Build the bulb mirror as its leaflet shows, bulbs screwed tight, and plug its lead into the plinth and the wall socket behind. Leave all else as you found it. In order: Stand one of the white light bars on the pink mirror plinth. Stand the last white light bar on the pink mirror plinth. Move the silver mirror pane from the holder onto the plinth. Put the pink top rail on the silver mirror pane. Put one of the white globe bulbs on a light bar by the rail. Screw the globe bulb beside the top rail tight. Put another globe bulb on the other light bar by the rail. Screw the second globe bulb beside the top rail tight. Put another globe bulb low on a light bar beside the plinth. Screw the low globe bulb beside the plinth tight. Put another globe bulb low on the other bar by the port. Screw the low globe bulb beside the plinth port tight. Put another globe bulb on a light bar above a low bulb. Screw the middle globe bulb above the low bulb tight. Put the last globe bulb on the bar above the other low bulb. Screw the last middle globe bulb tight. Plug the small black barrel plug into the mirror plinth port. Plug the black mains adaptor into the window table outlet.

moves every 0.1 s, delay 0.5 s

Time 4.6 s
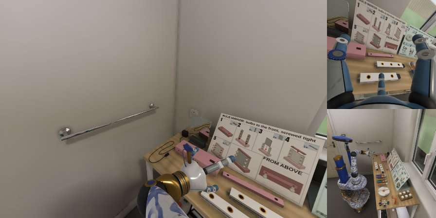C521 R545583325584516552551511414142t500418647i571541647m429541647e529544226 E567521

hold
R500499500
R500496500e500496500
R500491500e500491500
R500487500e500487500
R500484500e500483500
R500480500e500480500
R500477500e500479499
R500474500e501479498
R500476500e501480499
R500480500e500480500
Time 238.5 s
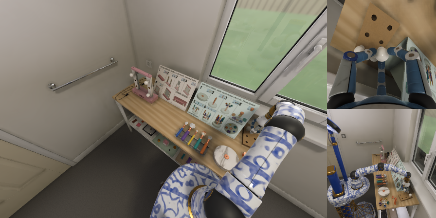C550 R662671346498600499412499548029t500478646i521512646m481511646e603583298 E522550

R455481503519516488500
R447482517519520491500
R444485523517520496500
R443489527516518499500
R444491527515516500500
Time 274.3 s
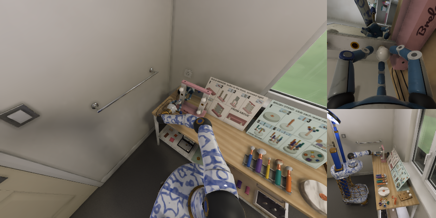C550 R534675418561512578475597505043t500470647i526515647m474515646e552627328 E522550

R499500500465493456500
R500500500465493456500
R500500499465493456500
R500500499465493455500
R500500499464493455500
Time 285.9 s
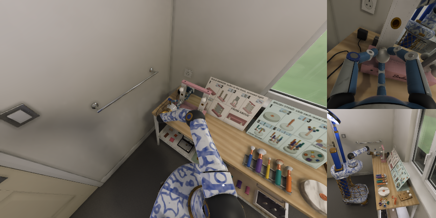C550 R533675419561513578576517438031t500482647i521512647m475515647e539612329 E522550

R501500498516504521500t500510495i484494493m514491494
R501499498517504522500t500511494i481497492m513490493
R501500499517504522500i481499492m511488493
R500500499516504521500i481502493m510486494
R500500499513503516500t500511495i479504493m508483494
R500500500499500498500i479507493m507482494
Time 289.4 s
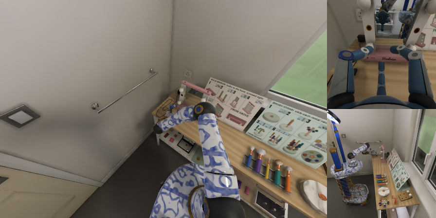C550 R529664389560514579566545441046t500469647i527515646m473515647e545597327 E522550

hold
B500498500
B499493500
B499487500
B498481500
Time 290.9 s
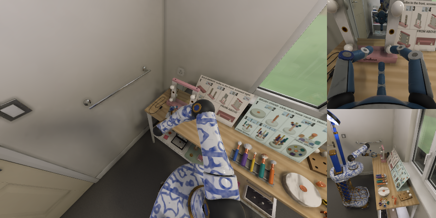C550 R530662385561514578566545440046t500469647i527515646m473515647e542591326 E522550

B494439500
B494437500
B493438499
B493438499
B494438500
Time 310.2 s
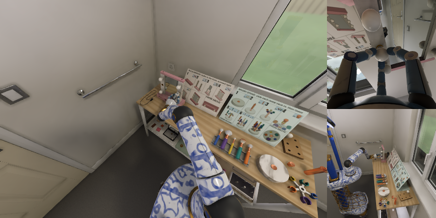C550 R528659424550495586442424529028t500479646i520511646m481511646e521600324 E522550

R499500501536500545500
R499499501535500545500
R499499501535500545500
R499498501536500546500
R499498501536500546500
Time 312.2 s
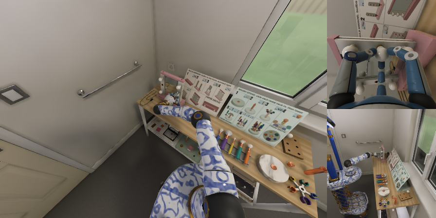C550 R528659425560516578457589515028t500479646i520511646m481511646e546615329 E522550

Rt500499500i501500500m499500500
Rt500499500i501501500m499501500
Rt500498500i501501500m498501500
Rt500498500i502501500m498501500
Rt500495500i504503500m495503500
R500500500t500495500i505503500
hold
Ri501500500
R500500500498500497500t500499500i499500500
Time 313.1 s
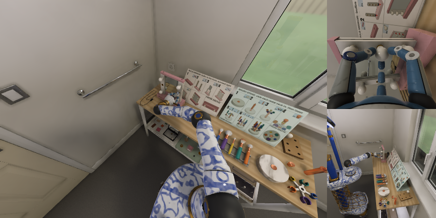C550 R528659425560516578456588516032t500477647i522512646m480512647e546615329 E522550

R500500500486500480500
R499500500473499462500
R499500500467498454500
R500500500466498453500
R500500500466498453500
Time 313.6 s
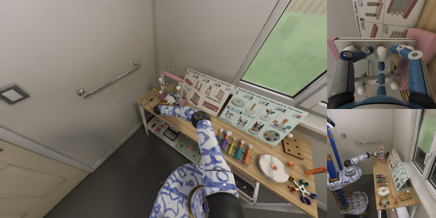C550 R528659425560516578457589515043t500471647i527515646m475514647e546615329 E522550

R499500500466498453500
R499500500465497453500
R500500500465497454500
R501500500465497455500
R501500500464497455500e496493500
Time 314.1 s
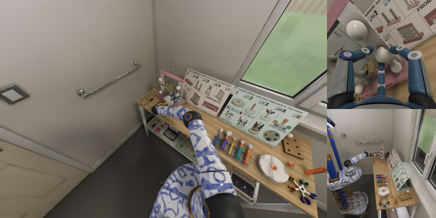C550 R528659425567508574528589464043t500471647i526515646m475515647e536614328 E522550

R501500500463498455500
R500500499463498456500
R500499499463498456500
R501499500463499456500
R500500500463499456500
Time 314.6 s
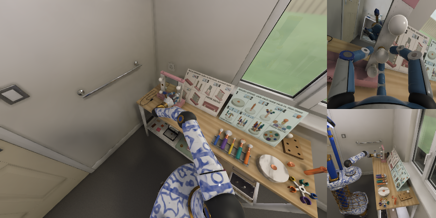C550 R528659426566498576576499434043t500471647i526515646m475515647e528613327 E522550

R500500500462500455500
R500499500464500455500
R500499500464500455500
R500500499464500454500
R501499499465500455500e493498498
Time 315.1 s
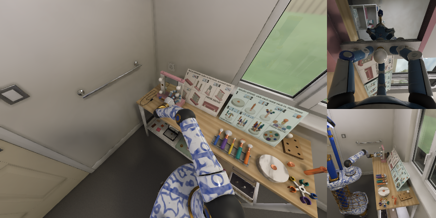C550 R528659426561499579533410473043t500471647i526515646m475515647e525607326 E522550

R500499500465500454500
R500500500467500457500
R499500500479500473500
hold
R501500500499500499500
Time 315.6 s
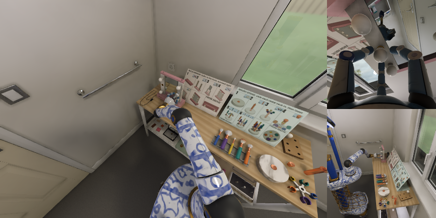C550 R528659425561501579451422538043t500471647i526515646m475515647e520604324 E522550

hold
Rt500503500i498499500m503499500
Rt500505500i497498500m504497500
Rt500505500i497498500m504497500
Rt500505500i497498500m504497500
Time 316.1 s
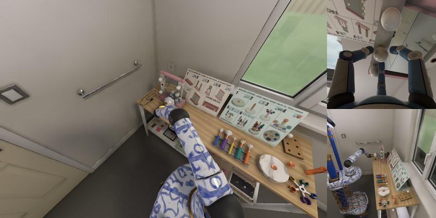C550 R528659426561501579424473559043t500471647i526515646m475515647e517603323 E522550

Rt500500499i497498500m505498500
Rt500499500i497498500m505498500
Ri496498500m505497500
Rt500501500i499500500m502499499
Rt500505498i495497498m506497497
Rt500508497i491495496m511495495
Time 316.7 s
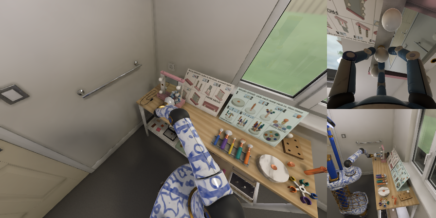C550 R528659425561501579424473559033t500476647i522513646m480511647e517603323 E522550

R500500500503500503500t500510496i488493494m513493493
R500500499515501520500
R500500498528501537500t500506498i491496497m509495496
R501501498534500544500t500507497i491496496
R500501499535500545500t500508497i489495495m510494495
R500500500535500546500t500509497i488494495m512492494
R500500500535500546500t500510496i488494494m513492493e514504505
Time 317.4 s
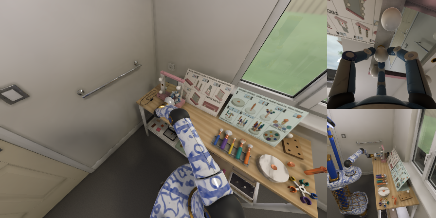C550 R528659426561501579424471559029t500476646i520511646m483510646e517603323 E522550

R500500500535501546500
R500500501535501546500
R499500501536500546500
R499499500536500546500
R499499500535500545500
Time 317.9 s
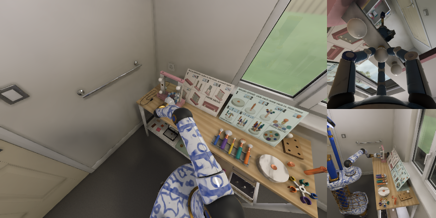C550 R528659425561501579480403517028t500476646i519511646m483510646e521603325 E522550

R499499500536501546500
R499498500536501546500
R499498500536500545500
R499498500536500545500
R499499499536501546500
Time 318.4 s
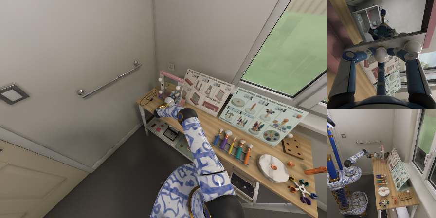C550 R528660425562502579560434455028t500476646i519511645m482510646e528606327 E522550

R500498500536501546500
R500499500535500545500
R501499500536500546500
R500500499536501546500e513515500
R500500499535501545500
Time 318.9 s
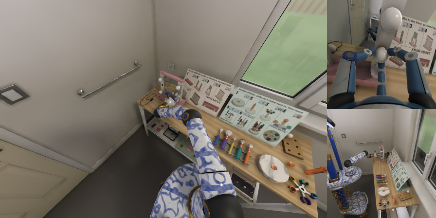C550 R528660425561501579573538443028t500477646i519512645m482510646e534611328 E522550

R500499500533501543500
R500499500521500526500
hold
R500499499501500501500t500507498i489493496m511493495
R500499499t500505499i491495497m509494496
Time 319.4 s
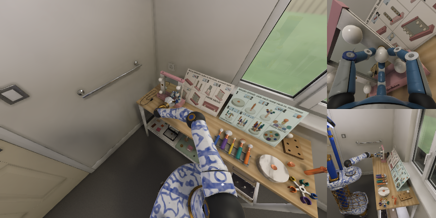C550 R528659425561502579504600495028t500477645i519512645m482511646e541617329 E522550

hold
Rt500504498i492496497m507495497
Rt500502499i497498499m503498499
Rt500500499i501500500m499500500
Rt500499500i501500500m499500500
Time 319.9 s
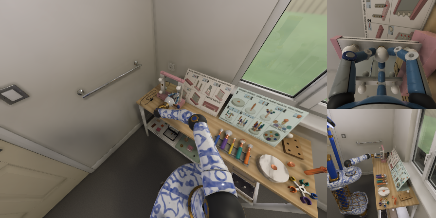C550 R528659426562501579464590526028t500477645i520512646m483511646e543621328 E522550

Rt500498500i501500500m499501500
Rt500497500i501501499m498501499
Rt500496500i503501499m497502499
Rt500498500
Rt500499500i502501500m496502500
Rt500499501i501500501m496502501
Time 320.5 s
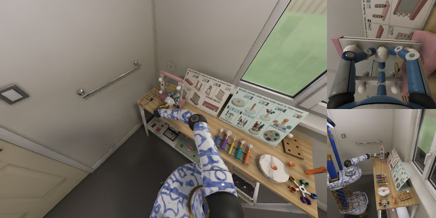C550 R528659426562501579465590526032t500476646i522514647m481512647e543621329 E522550

R500500500498500498500t500498501
R500500500486499482500m498500500
R500499500473499464500
R499499499467500456500m499500500
R499499500465500454500
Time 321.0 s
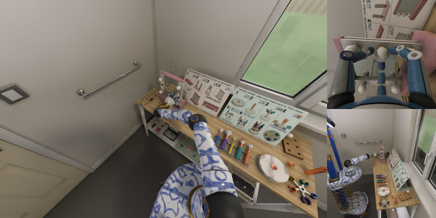C550 R528659426562501579465590526039t500473646i525515646m477514646e544621329 E522550

R500499500464500454500
R500499499464500455500
R499499500464500454500
R499500500465499455500
R500500500465499455500
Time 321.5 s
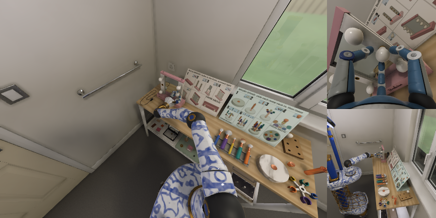C550 R528659425561500579518597486042t500471647i525515647m475515646e540617329 E522550

R500499499464500454500
R499500499464500454500
R500500500465500454500e491494497
R500501500465500455500
R500501499464500454500
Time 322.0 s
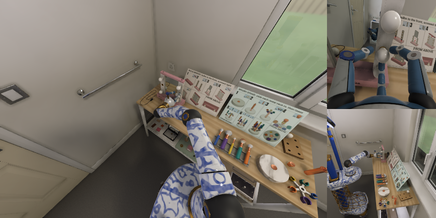C550 R528659426561501579577523441043t500471647i525515647m475515647e533610328 E522550

R500500499464500454500
R500499499465500455500
R500499499464500454500
R500500500464500454500
R500500500465500455500
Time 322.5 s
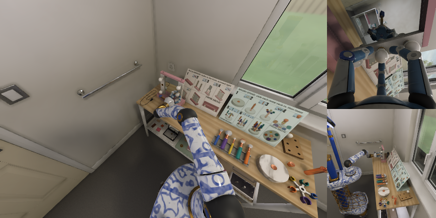C550 R528659425561501579550422462043t500471647i525515647m475515647e527607327 E522550

R500499500464500454500
R500499499464500454500
R500500499466500456500
R500500500478500472500
R500500500493500491500
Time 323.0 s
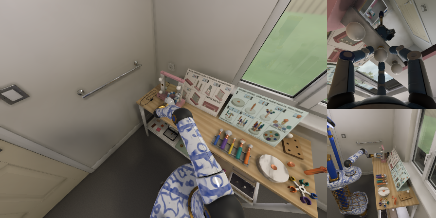C550 R528660425561501579476405519043t500471647i525515647m475515647e521604325 E522550

hold
R500500500500500500500
hold
Rt500503500i498499500m502499500
Rt500505500i496497500m504497500
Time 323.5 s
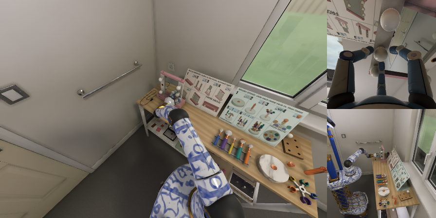C550 R528659425561501579424473559043t500471647i525515647m475515647e516603323 E522550

Rt500505500i496497500
Rt500505500i495497500m504497500
Rt500500499i495498500m505498500
Rt500499500i495498500m505498500
Rt500501500i499499500m501500500
Rt500506498i494497497m505497497
Rt500511496i489494494m510494494
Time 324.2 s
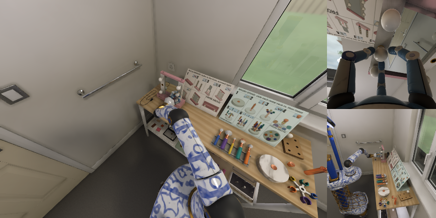C550 R528660425561501579424473559035t500475647i522513647m478513647e516603323 E522550

Rt500512495i485492492m514492493
R500500499502500502500t500510496i487493494m511494495
R501499500513500518500t500508498i490495496m509495497
R502499501527500536500e512500504
R502499501534501544500t500508497i489495495m510495496
R501500500535501546500t500509496i487494494m511494495
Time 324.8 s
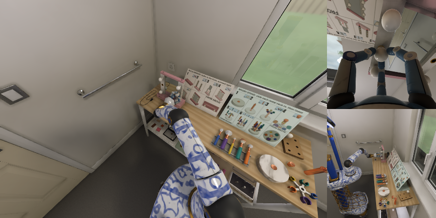C550 R528660425561501579424473559028t500477646i519511646m481511646e516603323 E522550

R501500500535500545500t500510496i486493494m513493494
R501499500535500545500t500511495i486492493m513492493
R500499501536501546500
R500499501536501546500
R500499500536500546500m513493494
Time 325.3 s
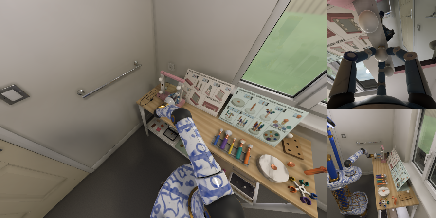C550 R529659425562501579455418537028t500477647i519511646m481511646e520603324 E522550

R500500500536500546500
R501499500535500545500e516507504
R500499500535500545500
R500499500536501546500
R499499500536501546500
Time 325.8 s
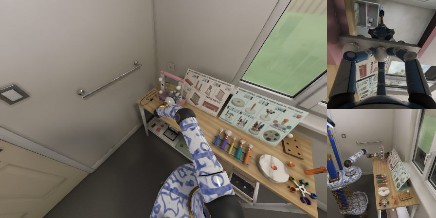C550 R529659425562501579538412472028t500477646i519511646m481510646e525605326 E522550

R500499501536500546500
R500499500535500545500
R500499500536501546500
R500500500536501546500
R500499500536500546500
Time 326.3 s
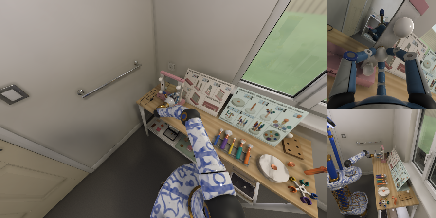C550 R529659426562502579578504438028t500478646i518511646m481511646e532608328 E522550

R500499500536500546500
R500499501536501546500
R500500500534501544500
R500499500522500527500t500510496i487493494m514492493
R500499500509500510500
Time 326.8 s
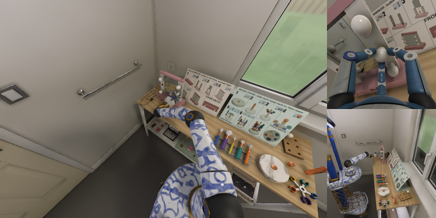C550 R529659426562502579531591473028t500478646i519511646m481511646e538614329 E522550

hold
hold
hold
Rt500508497i489494495m511494495
Rt500503499i496498498m504498498
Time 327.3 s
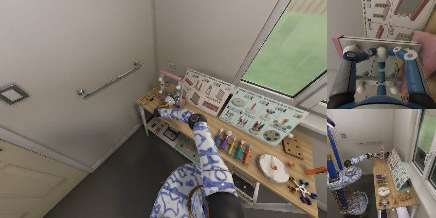C550 R529659426561501579465590526028t500478646i519512646m482512646e543620329 E522550

Rt500499500i501500500m499500500
Rt500499500i501500500m499500500
Rt500498500i501500500m499500500
Rt500497500i501501500m498501500
Rt500495500i503502500m495502500
Ri504502500m495502500
Rt500497500
hold
R500500500498500498500m499500500
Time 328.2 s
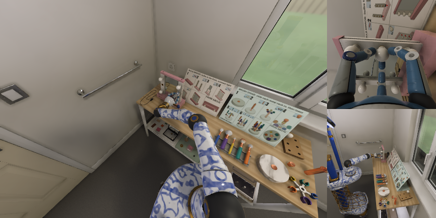C550 R528659426561501579465590526032t500477646i522513647m480513647e543620329 E522550

R500499500486500482500i500499500
R500499499473499464500
R500499499466499456500
R500499500465500455500
R500499500464500453500
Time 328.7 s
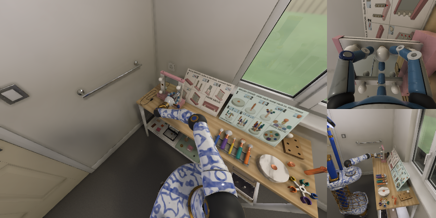C550 R528659426561501579465590526042t500471646i526515647m476515647e543620329 E522550

R499499500465500454500
R500500500464500454500
R499500500464500454500
R499500500465500454500
R500500500465500455500
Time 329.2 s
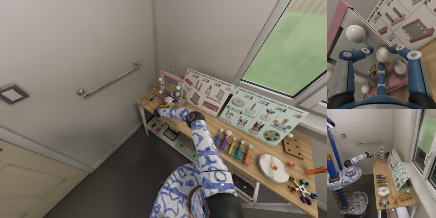C550 R528658426561501579526594479042t500471646i526514647m475515647e539615329 E522550

R500500499464500455500
R500500499464500454500
R500500499465500455500
R500500499465500455500e493495498
R500500499464500455500
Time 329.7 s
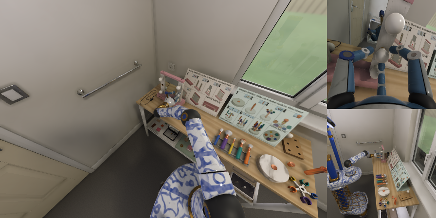C550 R528658426561500579579511439042t500471646i526514647m475515647e532609328 E522550

R501500500464500454500
R500500500465500454500
R500500499465500454500
R500500499464500454500
R501500500465500455500
